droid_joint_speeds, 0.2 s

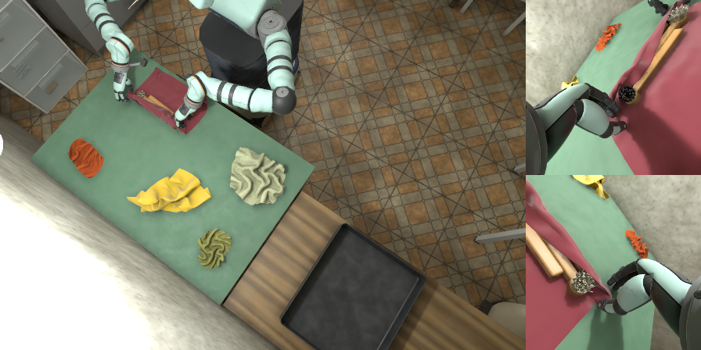R joints 99 67 -59 113 88 -93 89, 631 -138 20, 0 0 -100, 98 17 0, 28, tips 13 19 105, 18 59 106, 3 60 105. L joints 117 71 -81 122 87 -79 93, 590 116 18, 0 0 -100, -97 26 0, 16, tips 13 -25 104, 18 -54 105, 3 -54 105. Torso joints 38. Base. Camera 847 667 1245, -20 -15 -97, -57 82 -1

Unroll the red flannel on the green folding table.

[-0.02, -0.01, 0.00, 0.00, -0.03, 0.01, 0.00, 0.65, 0.000, 0.000, 0.000, 0.000, 0.000, 0.000, 0.000, 0.000, 0.000, -0.01, 0.00, 0.00, 0.00, -0.02, 0.00, 0.01, 0.78, 0.000, 0.000, 0.000, 0.000, 0.000, 0.000, 0.000, 0.000, 0.000, 0.000, 0.000, 0.000, 0.00]
